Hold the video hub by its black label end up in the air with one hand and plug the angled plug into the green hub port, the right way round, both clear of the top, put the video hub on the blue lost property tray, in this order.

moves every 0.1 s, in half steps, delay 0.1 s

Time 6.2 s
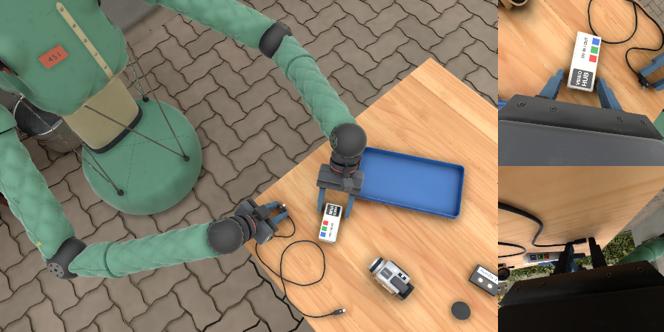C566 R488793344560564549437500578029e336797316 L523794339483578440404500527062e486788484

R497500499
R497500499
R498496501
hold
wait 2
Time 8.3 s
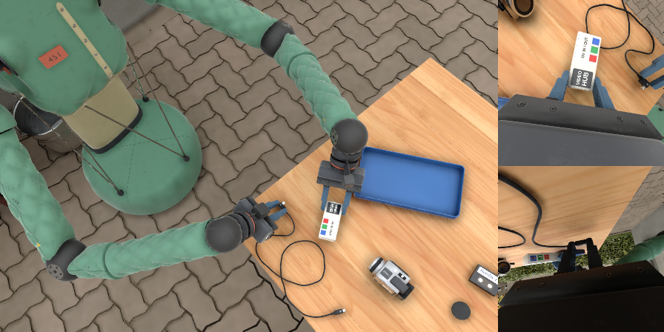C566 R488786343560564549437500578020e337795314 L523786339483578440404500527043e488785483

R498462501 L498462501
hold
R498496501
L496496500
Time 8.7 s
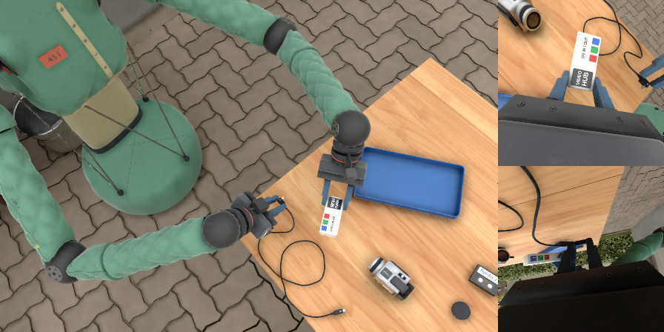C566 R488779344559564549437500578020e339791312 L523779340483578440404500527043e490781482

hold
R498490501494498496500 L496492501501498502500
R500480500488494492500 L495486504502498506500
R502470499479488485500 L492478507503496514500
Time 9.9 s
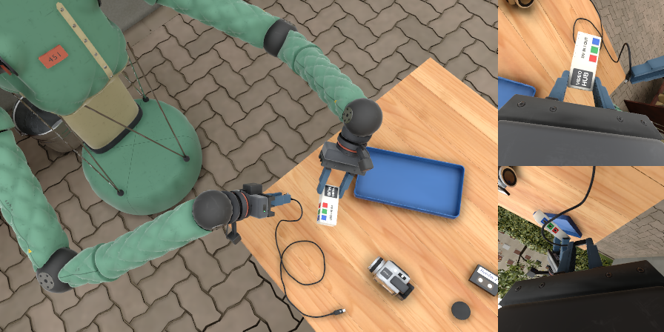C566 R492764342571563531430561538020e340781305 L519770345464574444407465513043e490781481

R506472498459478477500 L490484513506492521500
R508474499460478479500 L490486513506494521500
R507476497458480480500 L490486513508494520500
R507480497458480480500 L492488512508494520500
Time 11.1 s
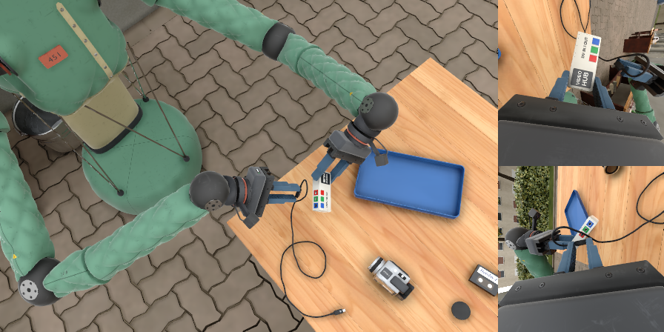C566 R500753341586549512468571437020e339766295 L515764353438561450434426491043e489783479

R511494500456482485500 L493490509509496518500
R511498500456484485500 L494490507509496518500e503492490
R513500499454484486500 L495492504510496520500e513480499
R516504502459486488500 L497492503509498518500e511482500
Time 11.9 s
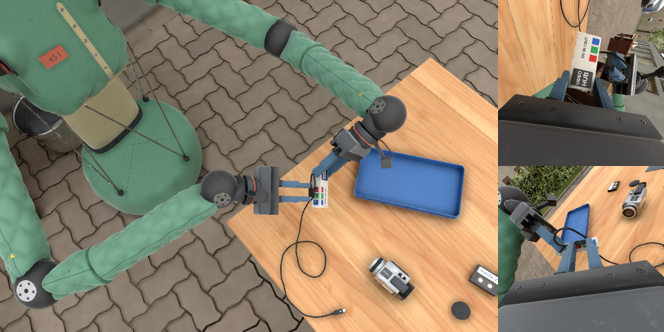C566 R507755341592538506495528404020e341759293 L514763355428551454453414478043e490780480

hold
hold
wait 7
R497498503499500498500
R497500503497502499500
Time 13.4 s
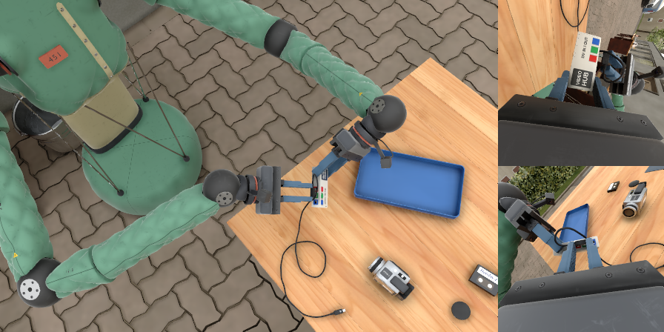C566 R508757342593537505494527404020e342761294 L514763355428551454453414478043e490780480

R501502502
R501502502 L497494499
R501504504502498499500
R501506504
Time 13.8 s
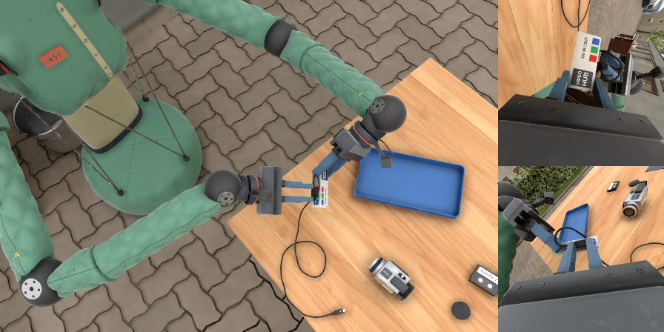C566 R509758342593537505494527404020e342761294 L514763355428552454453415477043e491780480

R501508504502498499500
R504510505
R504512505503500501500
R504512505
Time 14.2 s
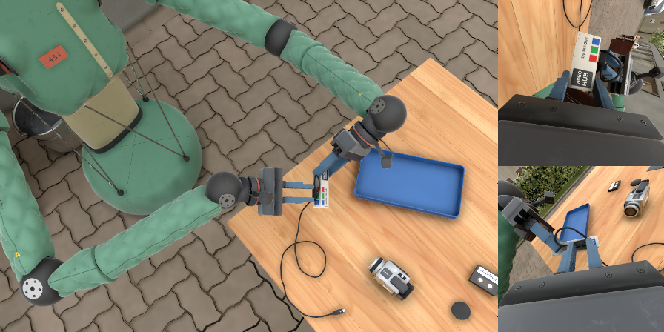C566 R509759342593536506495527404020e342762295 L514763355429553454452415476043e491780480

R504512505503498501500
R505512507
R501506504
R499500503
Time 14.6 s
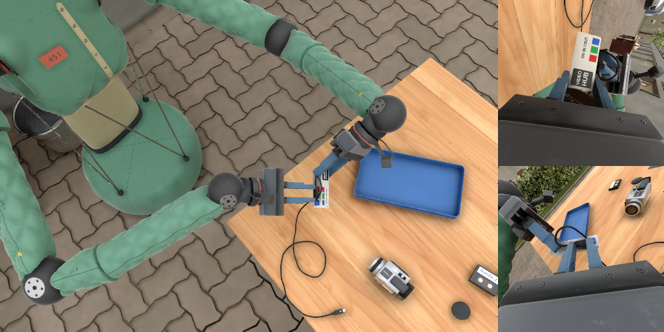C566 R510760342593536506495529404020e342764295 L514764355429554454452416475043e491780480

R498496501
R496494501499500503500
R496494501
R496494501498500501500
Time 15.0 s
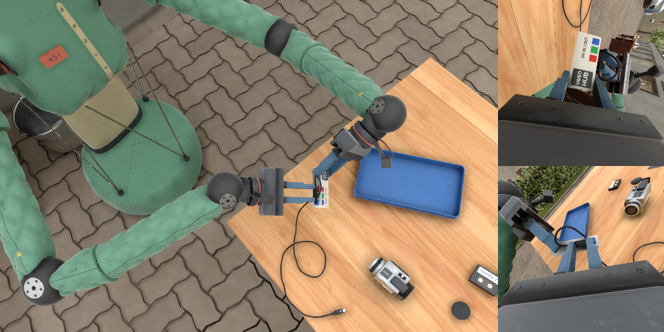C566 R509759342593536506495528404020e342763295 L514763355428552454453415477043e491780480

R496494501498500501500
R496494501498500501500
hold
R496496501
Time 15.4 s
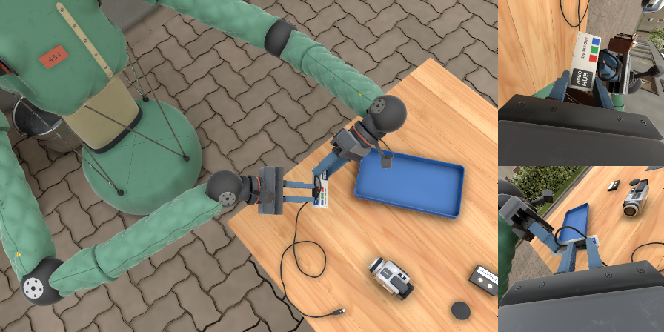C566 R509759342593537504494526404020e343762295 L514762355428551454453414478043e490780480

hold
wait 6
R496498501500498500513
R494496502
R478490500
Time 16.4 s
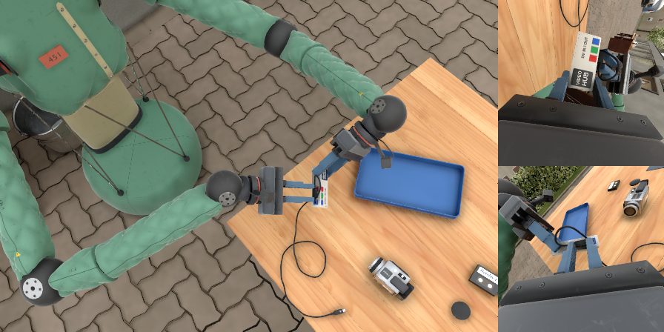C566 R509759342593537505495526404020e343761294 L514763355428551454453414478043e490780480

R455480496 L500496500
R427470488 L514494503502494493500
R405466481 L532494505505486485500
R402468474 L552496507509478475500
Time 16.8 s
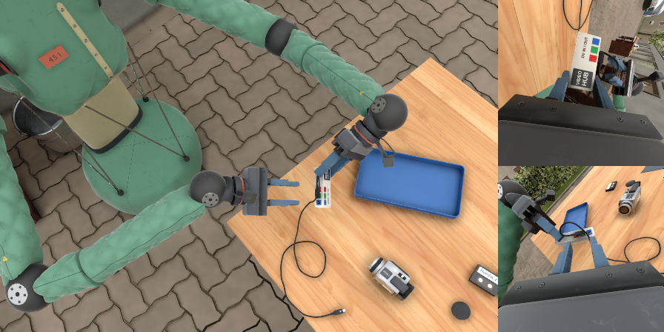C566 R497754340593537505495526404033e335760291 L516762355431554452451416476043e491780480

R416476471 L568500510511474468500
R434482474 L575504509510472464500
R451488478 L572506508509474462500
R466492483 L570510509511474461500
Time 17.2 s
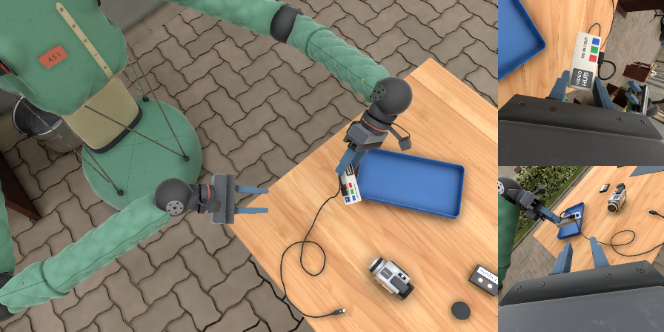C566 R481750335593537505495526404033e318756285 L531763357456572446439432459043e496773487

R478494487 L572512508508476460500
R487496494 L572514508507478457500e508486510
L567516506507480457500
R498496501 L565520507506480455500
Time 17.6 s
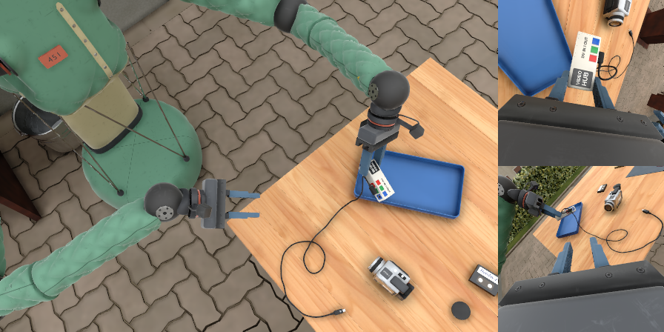C566 R477749332593537505495526404033e312754283 L547767359490584447430456443043e499767492

R498496501500502500500 L565524507506482455500
L563528508506486455500
R498498501500500500500 L561532508504488455500
L554540507504492460500
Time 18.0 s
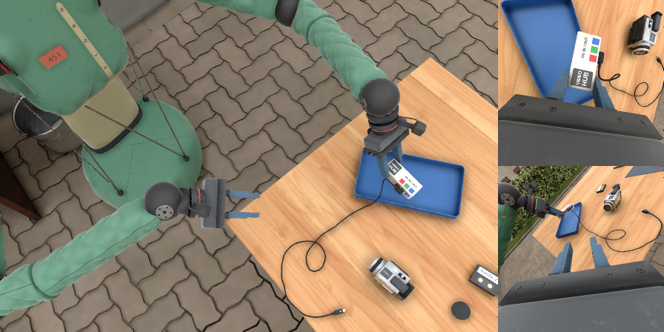C566 R477749332593537504494526404033e312755283 L562773360525584452428484433043e500765497

L545546504504494466500
L527540504503496480500
L511528502
L503514501499500498500
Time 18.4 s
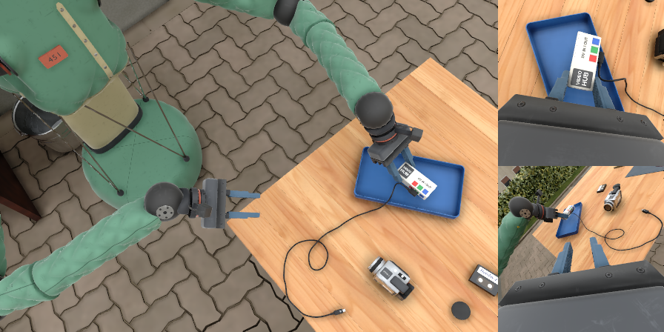C566 R477749332593537505494526404033e312754283 L571783361543578456429500430043e499768499

hold
hold
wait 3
L496496500
L495496498
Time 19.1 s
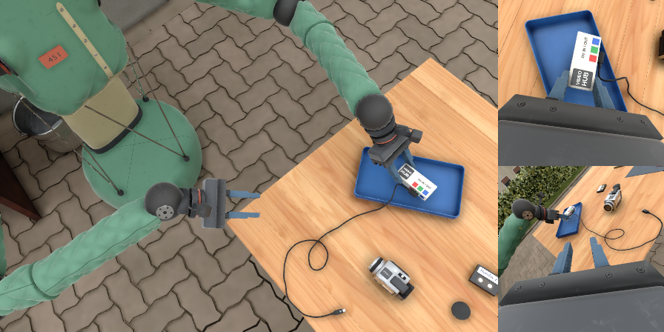C566 R477749332593537505494526404033e312754283 L572784361544578455429500430043e499768500

hold
hold
L498496501
L498498501
L498508501
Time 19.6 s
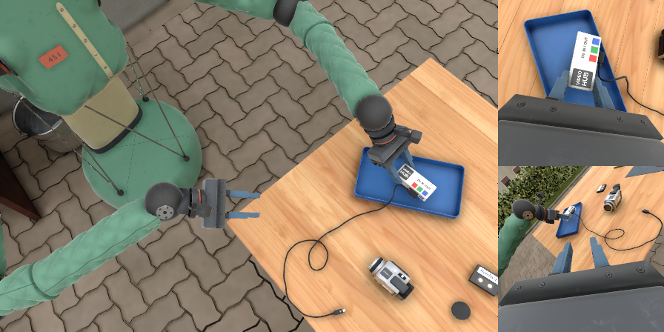C566 R477749332593537505494526404033e312754283 L571785361544578455429500430043e499769499

L498520501
L498526501499500498500
L498524501
L497516499
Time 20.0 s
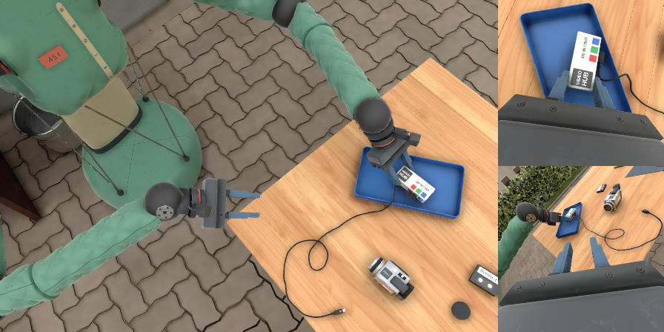C566 R477749332593537505494526404033e312754283 L571789361544578455429500430043e498770500

L497510499
L496504501
L496502501
hold
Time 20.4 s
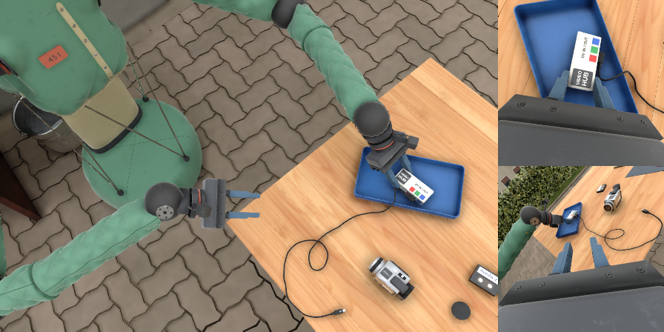C566 R477749332593537505494526404033e312754283 L571792361544578455429500430043e497772500

hold
R497498499
hold
L498496501
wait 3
L498496501500500500513
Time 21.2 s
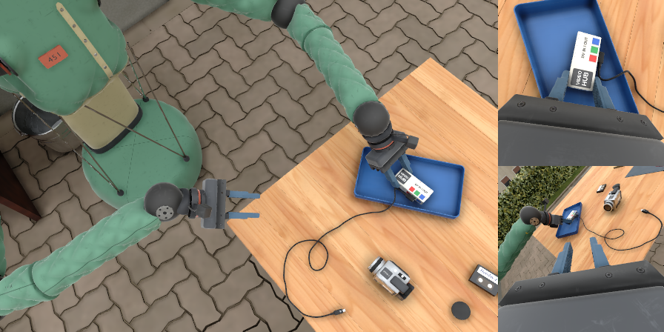C566 R477749332593537505494526404033e312754283 L571792361544578455429500430043e497772500

hold
hold
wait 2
L494492502
L490484506
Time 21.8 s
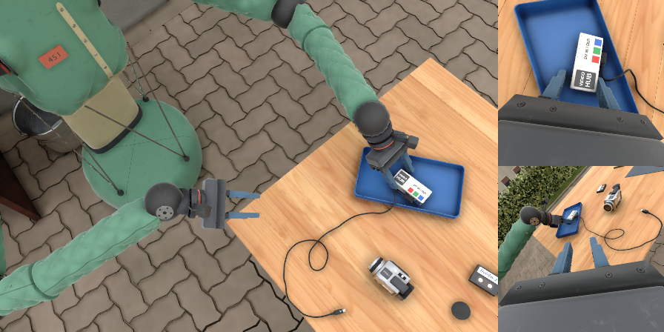C566 R477749332593537505494526404033e312754283 L571793361544578455429500430056e497772500

L482472515
L477460524500500500510
L472444528
L467430530500500500528
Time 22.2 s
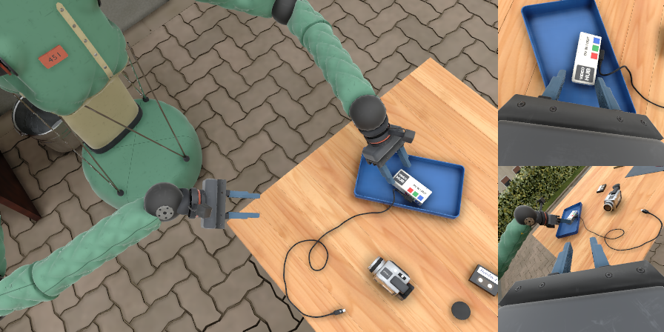C566 R477749332593537505494526404033e312754283 L568788365544578455429500430056e498770504

L469426531
L472434526
L482458515
L493482505
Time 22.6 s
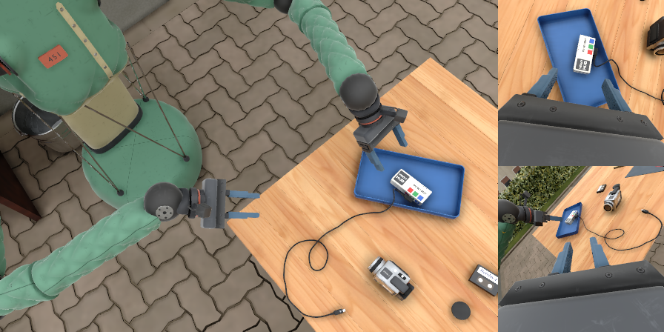C566 R477749332593537505494526404033e312754283 L561772371544578455429500430084e499765511

hold
hold
hold
hold
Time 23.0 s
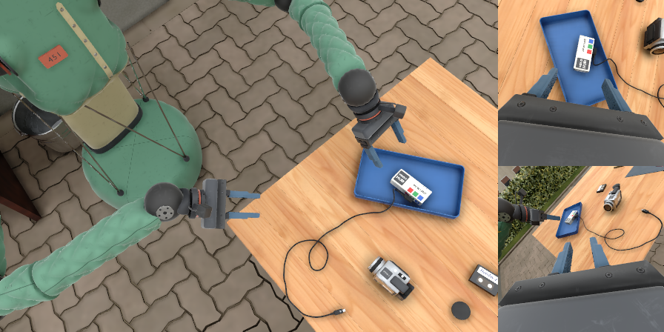C566 R477749332593538505494526404033e312754283 L561772371544578455429500430084e500765511

hold
hold
hold
hold
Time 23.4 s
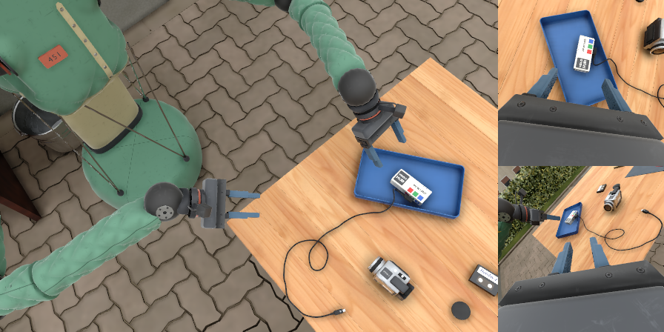C566 R477749332593537505494526404033e312754283 L561772372544578455429500430084e500765511

hold
hold
hold
hold
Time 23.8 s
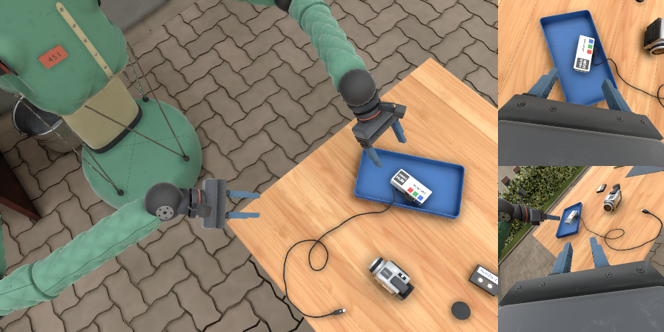C566 R477749332593537505494526404033e312754283 L561772371544578455429500430084e500765511

done
